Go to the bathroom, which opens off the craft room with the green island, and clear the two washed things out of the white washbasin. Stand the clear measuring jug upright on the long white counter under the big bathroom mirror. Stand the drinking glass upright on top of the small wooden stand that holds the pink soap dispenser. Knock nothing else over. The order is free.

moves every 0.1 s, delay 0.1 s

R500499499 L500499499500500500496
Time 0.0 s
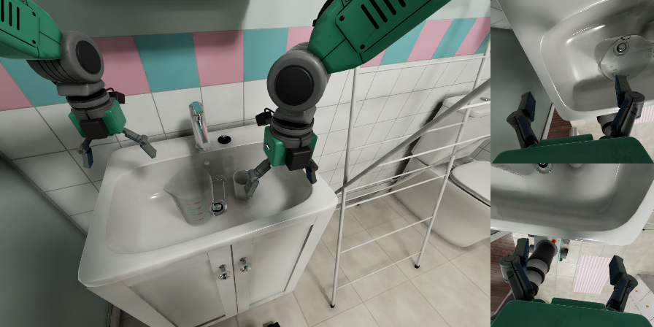C542 R518575316500600500597500525116e570460286 L428574335500600500597500526116e426471265 E485541

R500500503 L504500499500502501500
R500502510500500500497 L511502498500504501486
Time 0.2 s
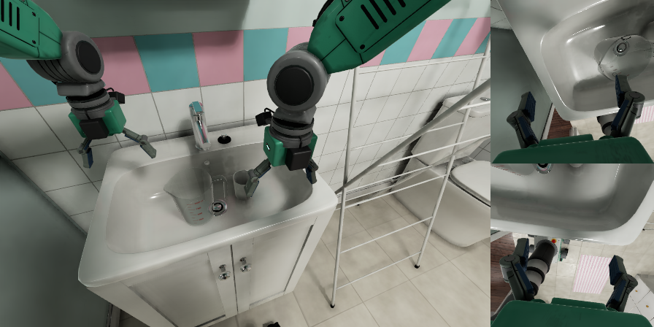C542 R518575317500600500597500525116e570461287 L429574335499600500597501525116e427472265 E485541

R500504520 L521506498500508503500
R500506529500500500495 L531510498501511504479
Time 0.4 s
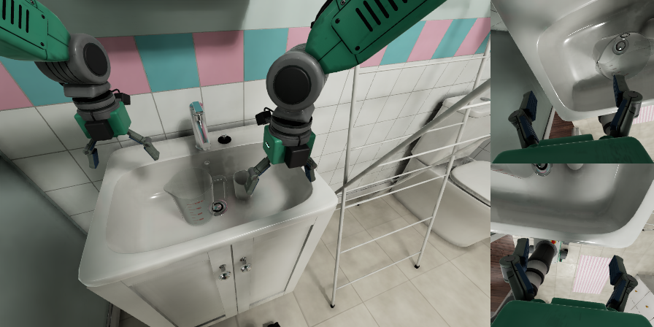C542 R518576319500600500597500525116e570461288 L431575335499600500598501522105e428472265 E485541

R500509536 L539513498501514505500
R500510540 L542514498501516506488e525510509
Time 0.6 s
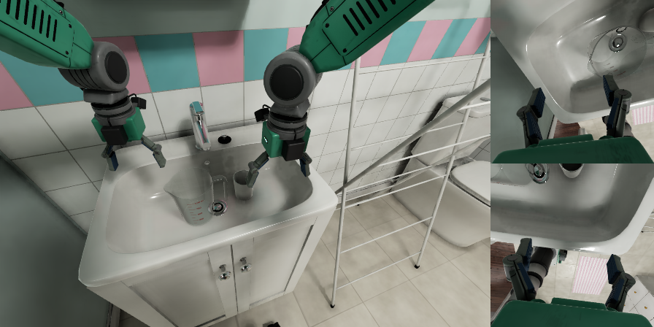C542 R518578326500600499597500525111e570464292 L439578335495600501599505513091e432472266 E485541

R499510542501500500500 L544515497500516506500e515512511
R499510543501500500496 L544515497500516505488e509515513
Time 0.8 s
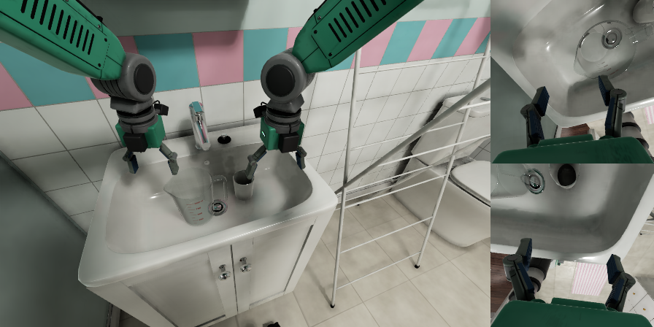C542 R518581337500600499597500526111e568470299 L450582334490599502599510498080e439475268 E485541

R499510543 L543514498501516505500e507517514
R499510542 L543514498501517506500e507519516
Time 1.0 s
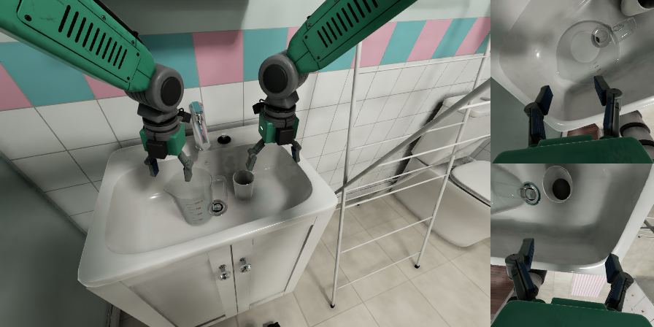C542 R518583344500600499597500526107e568472302 L457585334487599503599513489069e440476269 E485541

R499507531 L532510497501513504500e497518516
R499503514 L514504498e481515515
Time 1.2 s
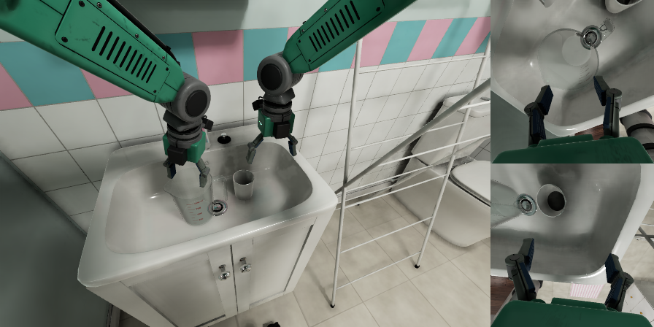C542 R517586354500600499597500526107e567479308 L467588334483598506595518476069e441481273 E485541

Le470514514
Le467516514
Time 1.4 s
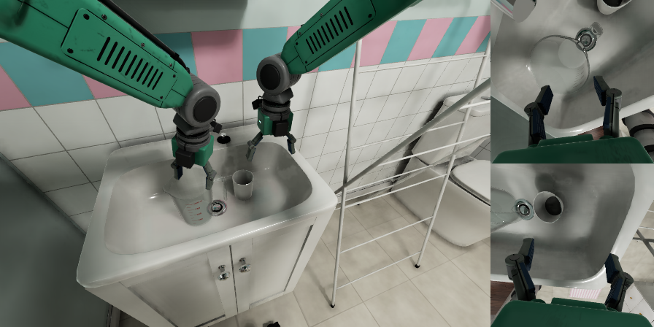C542 R517586355500600499597500526107e566479309 L467588334483598506595518475069e435484276 E485541

Le468520515
L499499499500500500500e469524515
